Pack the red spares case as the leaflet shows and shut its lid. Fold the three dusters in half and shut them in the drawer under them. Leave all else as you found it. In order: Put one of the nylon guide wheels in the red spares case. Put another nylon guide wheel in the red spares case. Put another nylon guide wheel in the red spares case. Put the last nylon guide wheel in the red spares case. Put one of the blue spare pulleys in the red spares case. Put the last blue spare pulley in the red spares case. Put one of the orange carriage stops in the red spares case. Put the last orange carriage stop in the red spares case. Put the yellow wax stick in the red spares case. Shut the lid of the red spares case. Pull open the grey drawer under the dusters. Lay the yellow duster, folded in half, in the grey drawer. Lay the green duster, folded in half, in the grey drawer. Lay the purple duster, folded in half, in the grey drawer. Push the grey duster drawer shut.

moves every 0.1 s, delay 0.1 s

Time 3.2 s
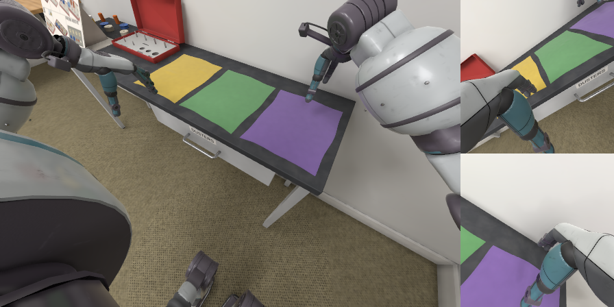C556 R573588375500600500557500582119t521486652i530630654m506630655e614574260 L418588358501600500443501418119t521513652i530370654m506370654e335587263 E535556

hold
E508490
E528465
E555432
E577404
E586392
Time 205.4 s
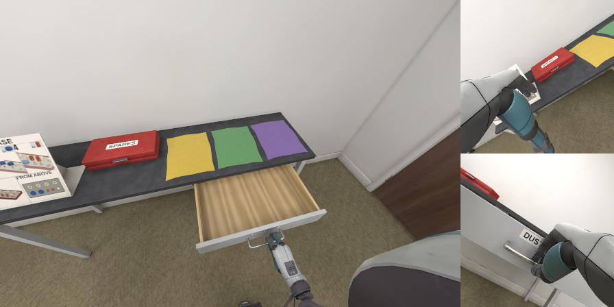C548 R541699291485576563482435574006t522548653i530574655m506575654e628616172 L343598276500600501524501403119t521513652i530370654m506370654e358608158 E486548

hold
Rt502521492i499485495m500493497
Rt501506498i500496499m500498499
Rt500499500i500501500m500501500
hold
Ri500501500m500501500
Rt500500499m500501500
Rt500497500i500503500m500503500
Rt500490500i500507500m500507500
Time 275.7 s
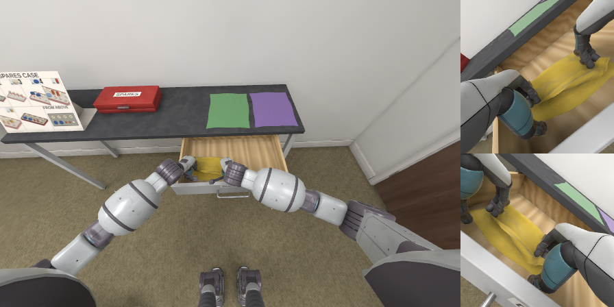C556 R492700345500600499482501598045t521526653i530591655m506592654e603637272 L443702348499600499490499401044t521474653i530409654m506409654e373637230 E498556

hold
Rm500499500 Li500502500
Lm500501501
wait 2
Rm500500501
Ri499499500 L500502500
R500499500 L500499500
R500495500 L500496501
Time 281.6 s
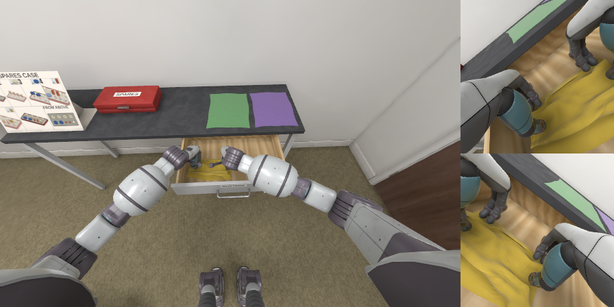C556 R492700364500600499489501599030t521532653i530582654m506581654e596636280 L447701365500600499488499401028t521469654i530419654m506421654e381640244 E498556

Rt501505500i500496500m500496500 Lt501493499i500504500m500504500
R501504500t501505500i500495500m500495500 Lt500494500i500505500m500504500
Rt500505500i500494500m500495500 Li500505500m500504500
Rt500506500m500495500 Lt500496500i500505500m500504500
Rt500506500i500494500m500495500 Lt500494500i500505500m500504500
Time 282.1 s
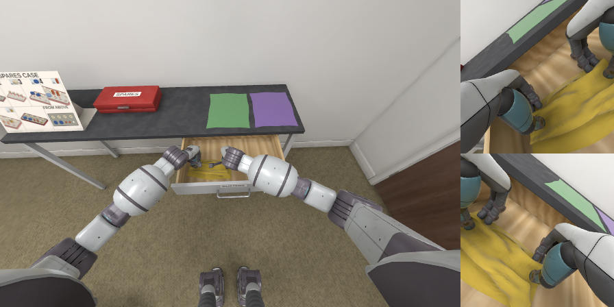C556 R492700364500600499489501599017t521538654i530575655m506574654e596636280 L447701365500600499488499401016t521464654i530426655m506427654e381640244 E498556

Rt500506500i500494500m500495500 Lt500493500i500505500m500505500
Rt500507500i500494500m500495500 Lt500493500i500506500m500505500
Rt500507500i500493500m500495500 Lt501499499i500506500m500505500
Rt500508499i500493499m500495500 Li500506500m500505500
Rt500503499i500492499m500495500 Li500507499m500505500
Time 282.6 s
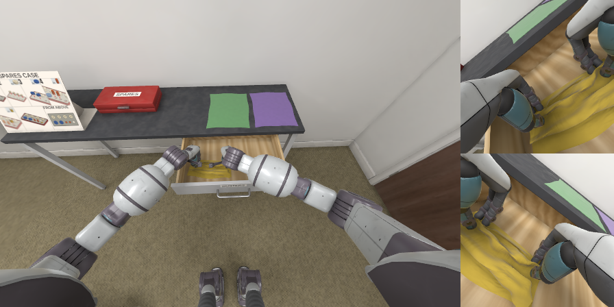C556 R492700364500600499489501599004t521543654i530567655m506567655e596636280 L447701365500600499488499401008t521461654i530433656m506434655e381640244 E498556

R501504501i500493499m500494500 Li500507499m500506500
Rt501511497i500495498m500497498 Lt501492499i500506498m500502499
Rt502524492i499488494m501494496 Lt502478494i499513495m500505497
Rt504537486i498482491m501490494 Lt503467489i499520491m501508495
Rt504539484i498479489m501488494 Lt504467487i499521490m501509495
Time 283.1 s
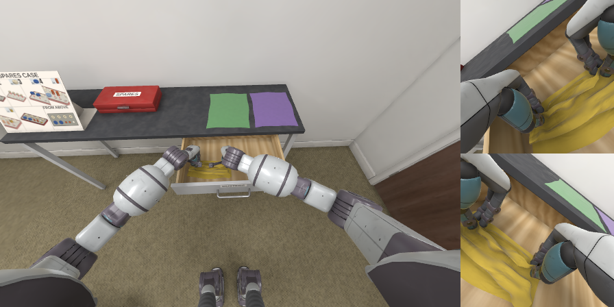C556 R492700364500600499489501599000t522544654i533564655m506565655e596636280 L447701365500600499488499401000t521458653i529439654m506438654e381640244 E498556

R500503500i496479490 Lt504467487m501509495
Ri492482491 Lt505467487
Ri496479490 Li500522490m500510495
Lt504466487
Lt504466486m501510495
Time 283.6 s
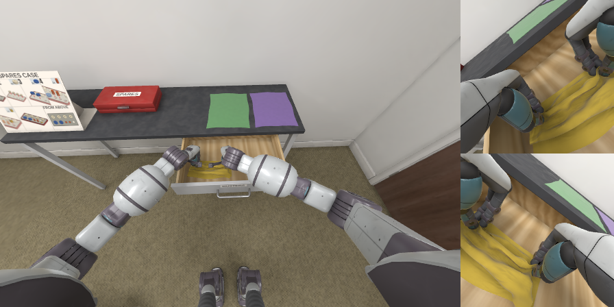C556 R492700364500600499489501599000t519546654i530564655m505565655e596636280 L447701365500600499488499401000t522458653i530439654m505441653e381640244 E498556

Lt504465486
Lm502508496
hold
Lm501509496
hold
Lt503464486
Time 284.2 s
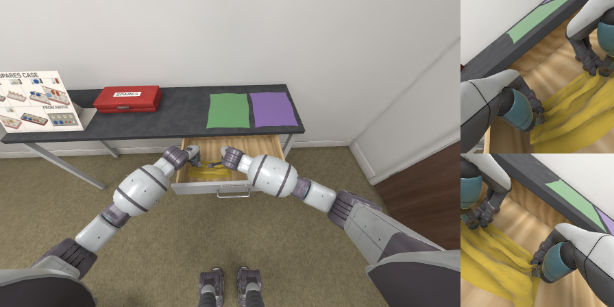C556 R492700364500600499489501599000t519546654i530564655m505565655e596636280 L447701365500600499488499401000t522458654i530439654m505442653e381640244 E498556

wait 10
Lt503464485
hold
R502502500 L500503500
R501500500 L500502500
R501497500 L500499500
R500495500 L500496500
R500493500 L500493499
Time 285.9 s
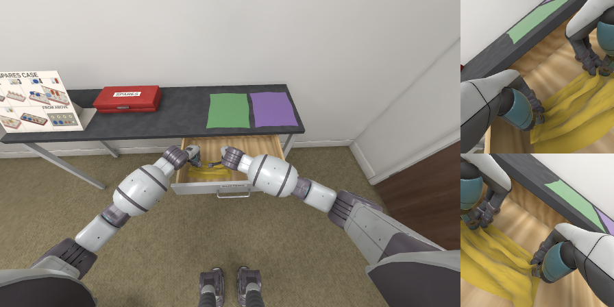C556 R492699363500600499489501599000t519546654i530564655m505565655e596636280 L447700364500600499488499401000t522457654i530439654m505442653e381640243 E498556

R499492499 L500492498
R499490498 L501491497
R499489497 L501490496
R499488497 L501488495
R499488496 L501488495
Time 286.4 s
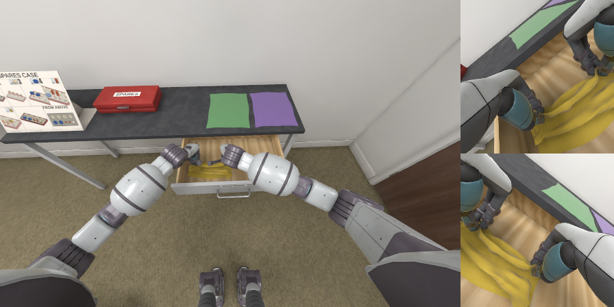C556 R492693363500600499489501599000t519546654i530564655m505565655e597636280 L448694363500600499488499401000t522457654i530439654m505442653e379639243 E498556

R500492497 L500492496
hold
R500500500
hold
hold
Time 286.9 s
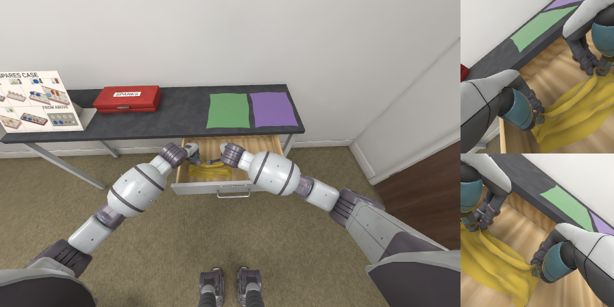C556 R491691362500600499489501599000t519546654i530564655m505565655e597635281 L448692362500600499488499401000t522457654i530439654m505442653e378639242 E498556

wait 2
R500499499 L500498499
R500496498 L500495498
R500493497e503496503 L500492496
R500490496 L500490495
R501487496 L500488494
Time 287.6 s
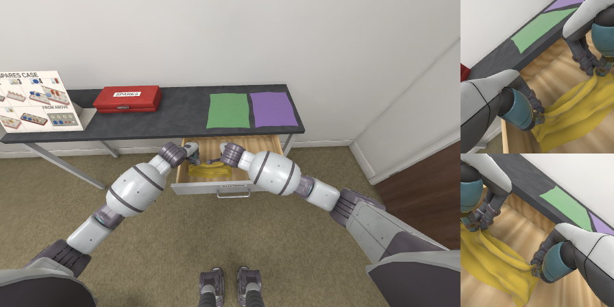C556 R491689361500600499489501599000t519546654i530564655m505565655e598634281 L448690361500600499488499401000t522457654i530439654m505442653e377638242 E498556

R500486495 L499487493
R500485495 L499485493
R500485495 L499485493
R500486494 L500485492
R500486493 L500486491
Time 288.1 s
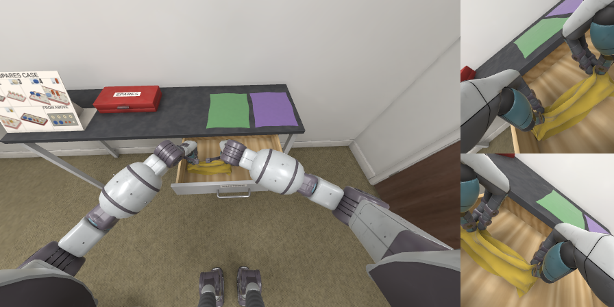C556 R492681358500600499489501599000t519546654i530564655m505565655e599633282 L448682357500600499488499401000t522457654i530439654m505442653e374636241 E498556

R500486492 L500486491
R500486492 L500487491e492494499
R500487491 L500487490
R500487491e504496503 L500486490
R500487491 L499487490
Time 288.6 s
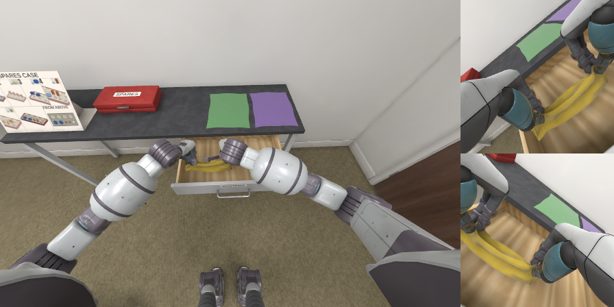C556 R492673354500600499489501599000t519546654i530564655m505565655e601632282 L448675352500600499488499401000t522457654i530439654m505442653e371634239 E498556

R501486492 L499486491
R500487492 L499487490
R500487491 L500487490
R500488492 L500488491
R500490493 L500490492
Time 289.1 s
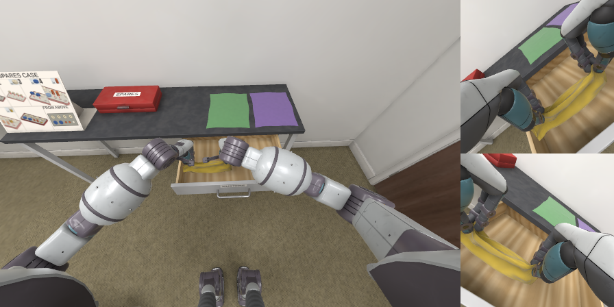C556 R492666349500600499489501599000t519546654i530564655m505565655e602632282 L448667347500600499488499401000t522457654i530439654m505442653e368632237 E498556

R500493495 L500493494
R500495497 L500496497
L499498499
L499499499
hold
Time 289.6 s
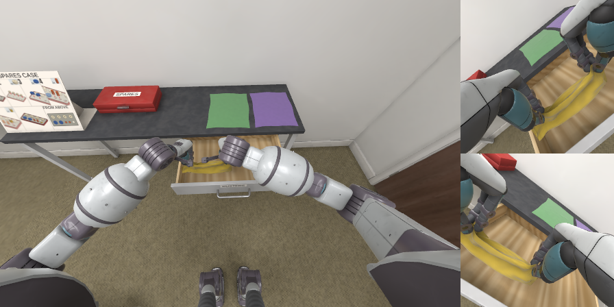C556 R492663347500600499489501599000t519546654i530564655m505565655e602631282 L447664345500600499488499401000t522457654i530439654m505442653e367631237 E498556

L500500500
hold
hold
hold
hold
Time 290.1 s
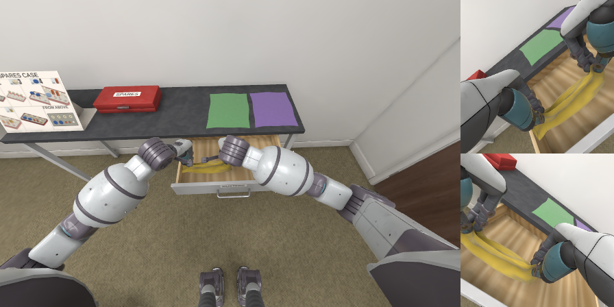C556 R492663347500600499489501599000t519546654i530564655m505565655e602631282 L447664345500600499488499401000t522457654i530439654m505442653e367631237 E498556

hold
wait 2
R501493529e496491515 L501493529
R503489556e492485527 L503488557
R504499564e490486525 L504499564
R505511545 L505512543
